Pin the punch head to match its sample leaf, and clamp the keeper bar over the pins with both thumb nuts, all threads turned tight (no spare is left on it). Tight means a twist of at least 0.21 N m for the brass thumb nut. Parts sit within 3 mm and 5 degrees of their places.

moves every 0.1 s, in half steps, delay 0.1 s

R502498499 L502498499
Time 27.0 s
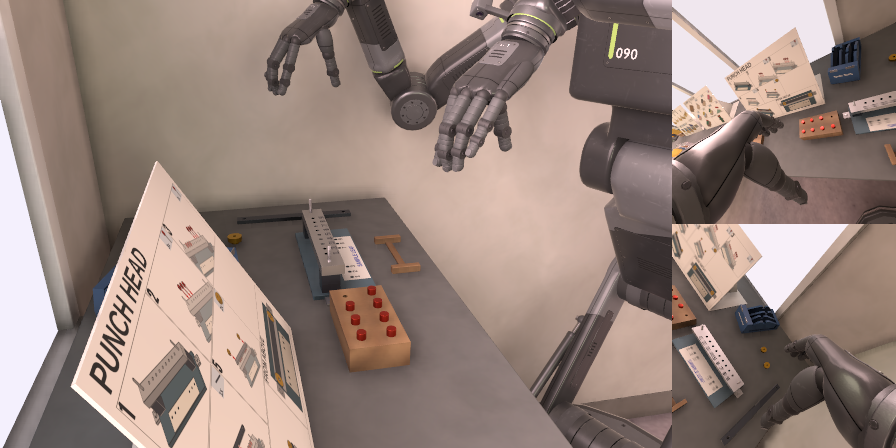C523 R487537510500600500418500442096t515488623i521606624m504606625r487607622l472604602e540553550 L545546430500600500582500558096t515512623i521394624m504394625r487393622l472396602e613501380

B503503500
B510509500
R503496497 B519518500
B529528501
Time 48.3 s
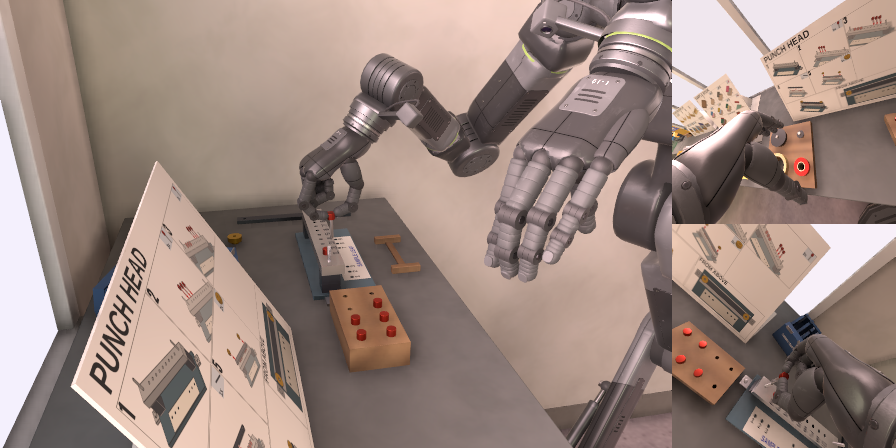C523 R496578454500600499404500471002t518534606i518557609m506545563r490543556l478542551e564566515 L545546362500600500581500558096t515512623i521394624m504394625r487393622l472396602e611501311

R490538549502518501500
R495550526
R497546510
R500530500500500500500
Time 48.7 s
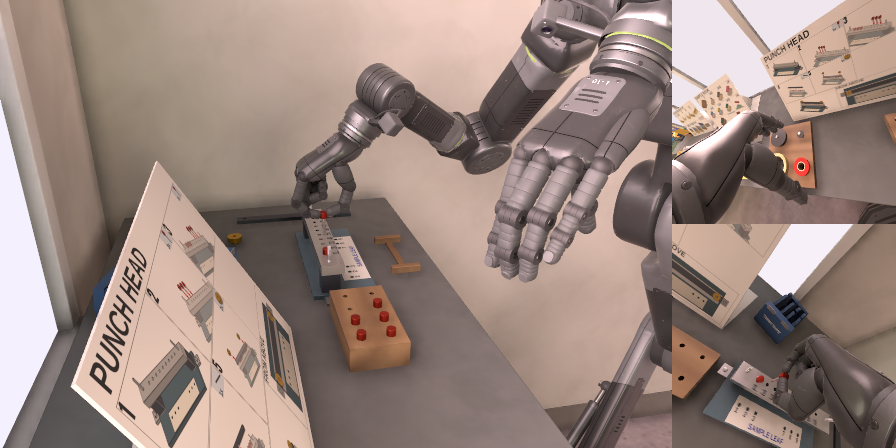C523 R493585462500600500402500481002t518534606i518557609m506545563r490543556l478542551e570568517 L545546362500600500581500558096t515512623i521394624m504394625r487393622l472396602e611501311

hold
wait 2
R502498499
R502500499
R502502501
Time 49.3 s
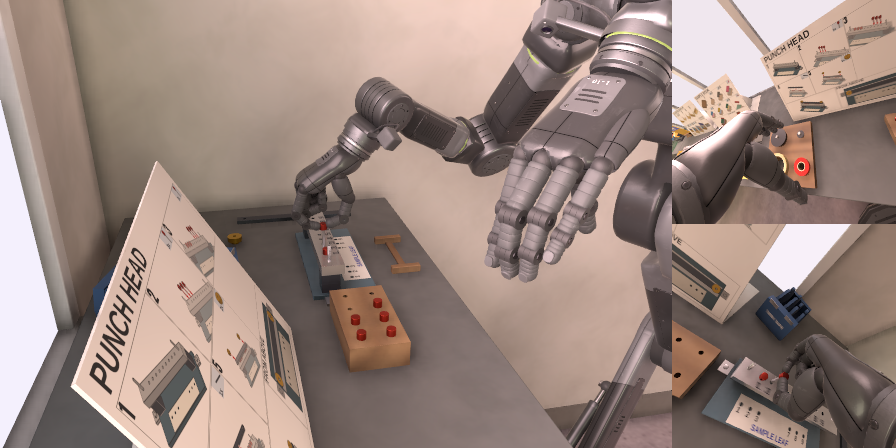C523 R493588463500600500402500481002t518534606i518557609m506545563r490543556l478542551e572568517 L545546362500600500581500558096t515512623i521394624m504394625r487393622l472396602e611501311

R502504501
R502504501
hold
R500502500
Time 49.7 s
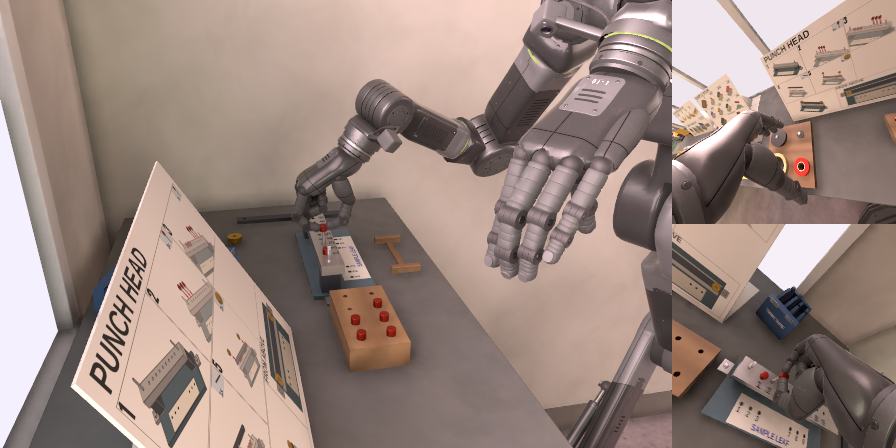C523 R493589463500600500402500481002t518534606i518557609m506545563r490543556l478542551e572568517 L545546362500600500581500558096t515512623i521394624m504394625r487393622l472396602e611501311

R501504498
R502506499
R502508499
R502510499
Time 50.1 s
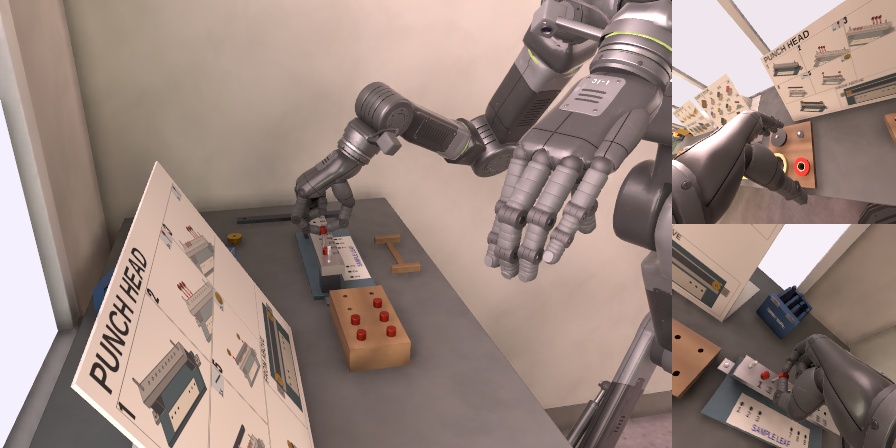C523 R493590463500600500402500481002t518534606i518557609m506545563r490543556l478542551e573568517 L545546362500600500581500558096t515512623i521394624m504394625r487393622l472396602e611501311

R502510499
R503510497
R502510499
R502512499
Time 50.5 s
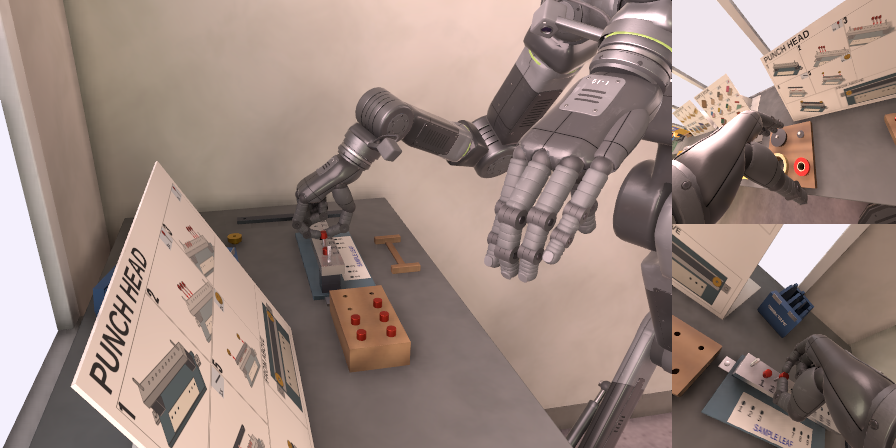C523 R494593463500600500402500481002t518534606i518557609m506545563r490543556l478542551e574569517 L545546362500600500581500558096t515512623i521394624m504394625r487393622l472396602e611501311

R502512499
R502512499
R502510499
R502510499
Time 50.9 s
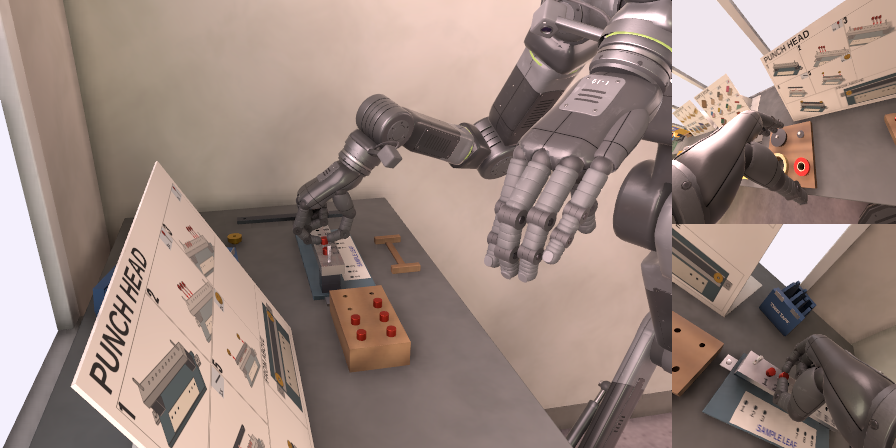C523 R494595463500600500402500481002t518534606i518557609m506545563r490543556l478542551e575569517 L545546362500600500581500558096t515512623i521394624m504394625r487393622l472396602e611501311

R502510499
hold
hold
hold
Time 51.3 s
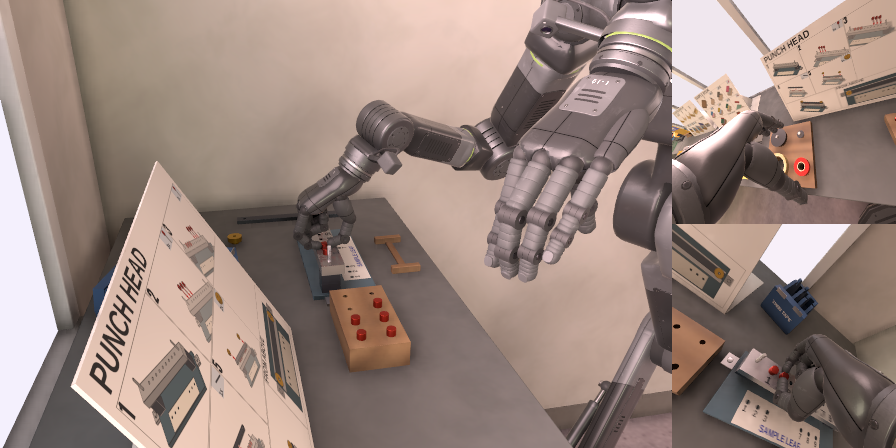C523 R494597463500600500402500481002t518534606i518557609m506545563r490543556l478542551e576570516 L545546362500600500581500558096t515512623i521394624m504394625r487393622l472396602e611501311

Rt500506497i501492495
R502492499t500502499i500498499
R503474497t500499500i500501500
R505452491500498500500t500498500i500501500
R514444475500492500500t500497500i500502500
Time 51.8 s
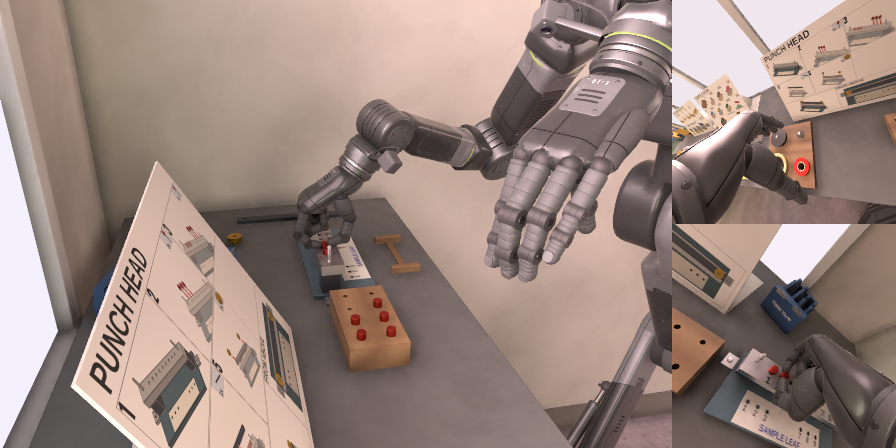C523 R494595463500600500402500481003t518533606i518558609m506545563r490543556l478542551e575569517 L545546362500600500581500558096t515512623i521394624m504394625r487393622l472396602e611501311

R524450455500484500500t500497500i500502500
R537470430500476500500t500494501i499508499m500499502r500499502l500499501
R546484413502472501500m500499506r500498504l501498503
R556496395500466500500t499498500m500498507r500499503l501498506
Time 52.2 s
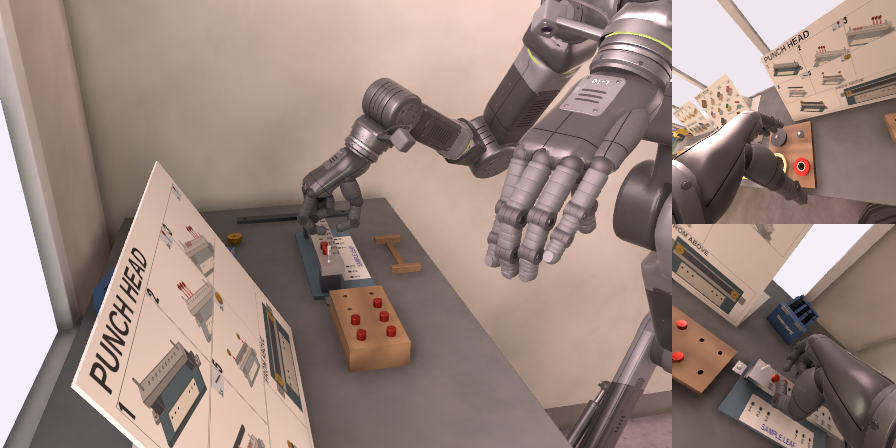C523 R499587454500600500405499470011t518528607i518564608m506544564r490542557l478541552e570569515 L545546362500600500581500558096t515512623i521394624m504394625r487393622l472396602e611501311

R560498388500464500500m500500506r500499506l500499504
R558500394500464500500m500500505
R553504405500468500500m500501504r500500503l500500502
R540524428498476499500r500500502
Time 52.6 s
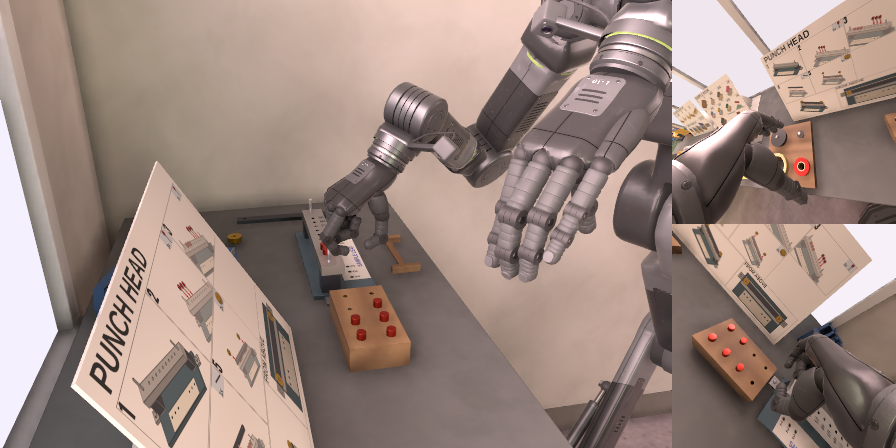C523 R509587434499600501414500450013t517527607i517567608m506543572r490541563l478540556e565572507 L545546362500600500581500558096t515512623i521394624m504394625r487393622l472396602e611501311

R527546450499484498500r500500502
R516558473l501500501
R507552490500496500500r500500501l501500501
R502534499
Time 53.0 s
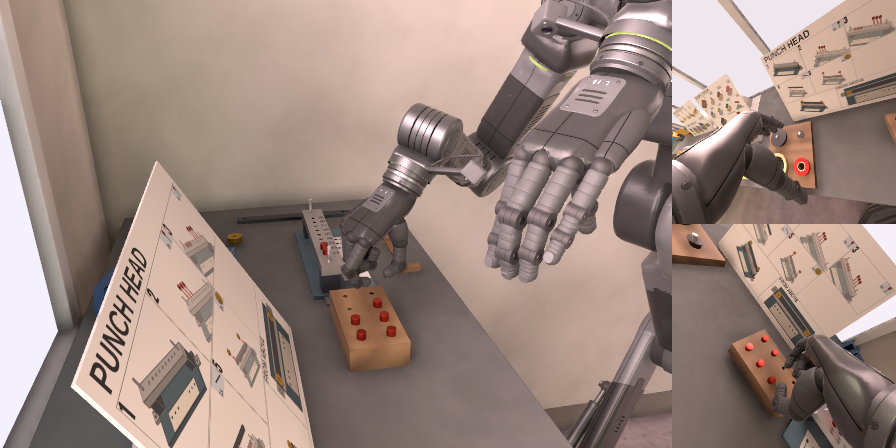C523 R514595425500600500419501442013t517527607i517567608m506544574r490541565l478540558e568574505 L545546362500600500581500558096t515512623i521394624m504394625r487393622l472396602e611501311

R502514501l500499501
hold
hold
hold
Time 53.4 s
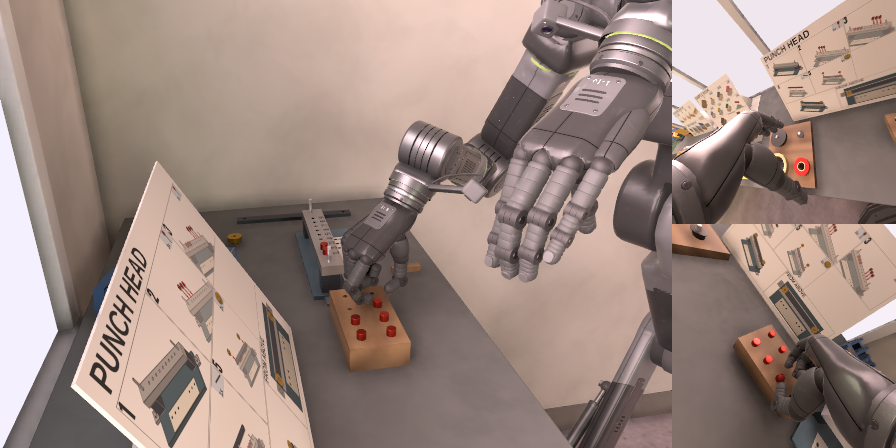C523 R514598425500600500419500441013t517527607i517567608m506544574r490541566l478539559e569574505 L545546362500600500581500558096t515512623i521394624m504394625r487393622l472396602e611501311

R500508500t501505500i501495500
R500516500
R500520500t500504500i500495500
R500514500t500502500i500495500
Ri501495500
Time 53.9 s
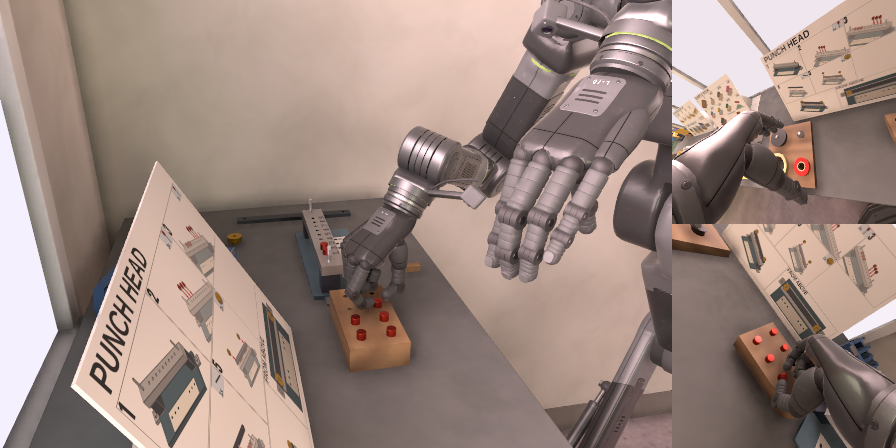C523 R514601426500600500419500441006t518532607i518562608m506544574r490541566l478539559e571575506 L545546362500600500581500558096t515512623i521394624m504394625r487393622l472396602e611501311

Rt500502500i501495500
Rt500503500i501495500
Rt500501499i500498499
Rt501504497i501495496m500500498r500500498l501501498
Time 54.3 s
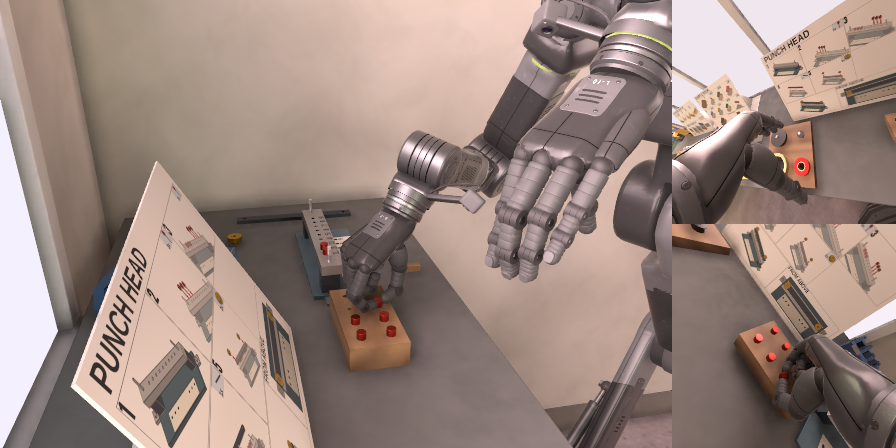C523 R514602426500600500419500441002t518533607i519557609m506544574r490541566l478539559e571575506 L545546362500600500581500558096t515512623i521394624m504394625r487393622l472396602e611501311

Rt501508495i501492494m500500497r500500497
Rt501509495i502491495m500500497l501501497
R502496499t501510496i502490495m500500497r500500497
R502480499m500500497r500500497l500500498
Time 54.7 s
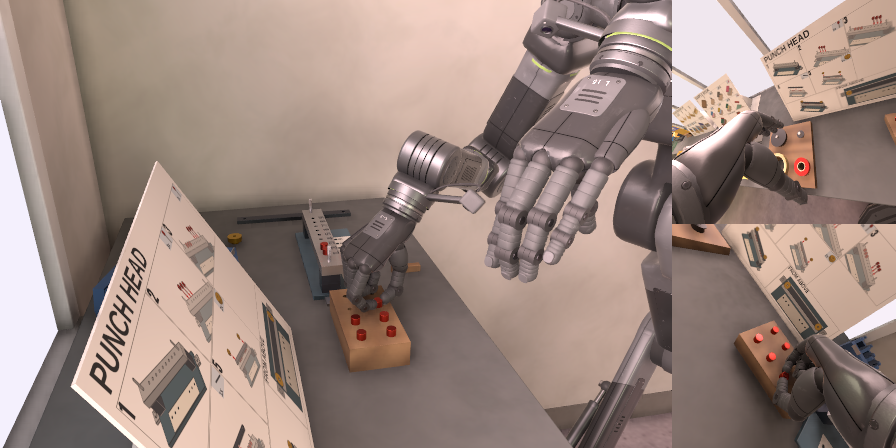C523 R513602426500600500419500441001t518534606i519557608m506544571r490541563l479540557e571575506 L545546362500600500581500558096t515512623i521394624m504394625r487393622l472396602e611501311

R502462499m500500497l500500498
R502446501i501489494m500500497r500500497l500500498
R502438501
R499426502m500500497r500501497l500501498
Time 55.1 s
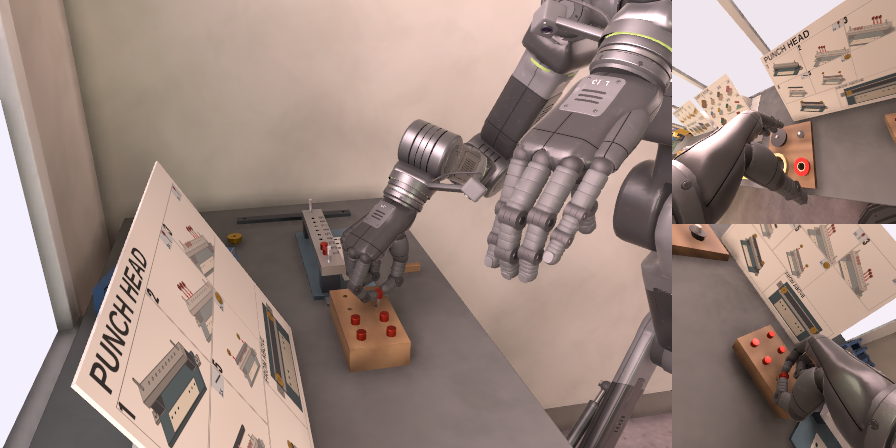C523 R514595426500600500419500441001t518534607i518557608m506544567r490541559l479540554e568574505 L545546362500600500581500558096t515512623i521394624m504394625r487393622l472396602e611501311

R495414509500502500500
R485420531500510500500m500500497r500501498l500501498
R473436557500518500500t500508496i502491495m500501498r500501498
R459462582501526498500t500509495i502490494l500501499
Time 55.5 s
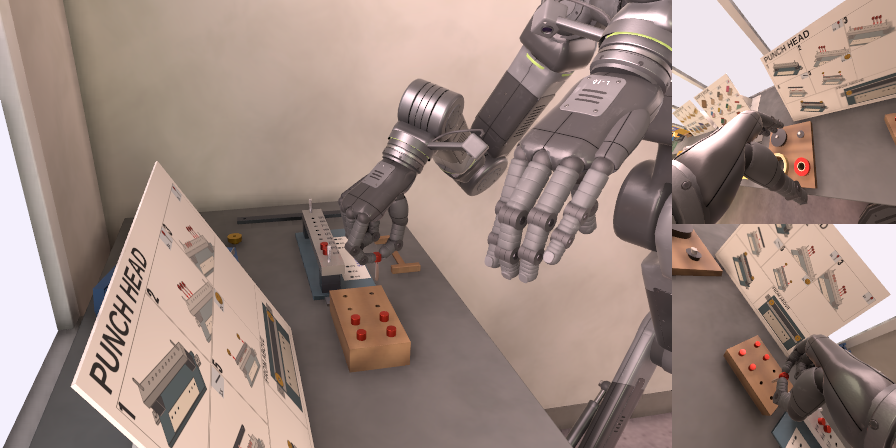C523 R512581429499600500417499444001t518534607i518557609m507544564r490542557l478541552e561572505 L545546362500600500581500558096t515512623i521394624m504394625r487393622l472396602e611501311

R450482600501530498500t500507496i502491495r500501499
R445496609500534500500
R444498613502534501500t501508496i502491494
R448498606502532501500t501509496i502490494
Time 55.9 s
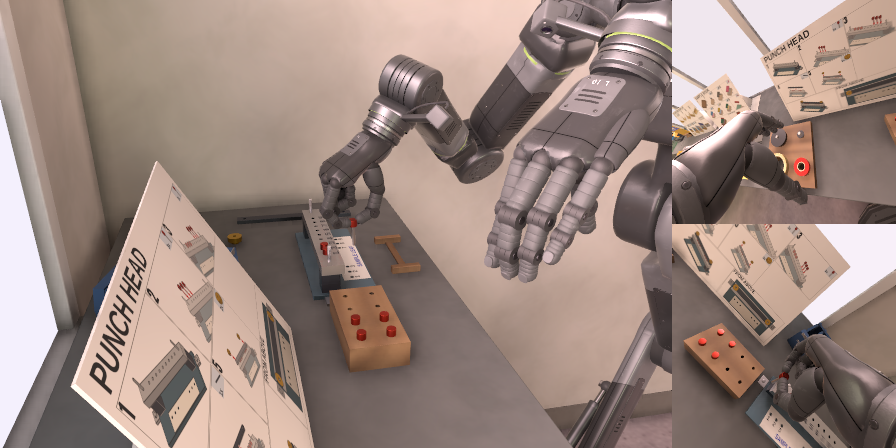C523 R502578448500600499408500462002t518534606i519557609m506545563r490543556l478542551e565568514 L545546362500600500581500558096t515512623i521394624m504394625r487393622l472396602e611501311

R453500597502528501500t501509495i502489493
R464518575502524501500
R472534554502518501500
R486548527
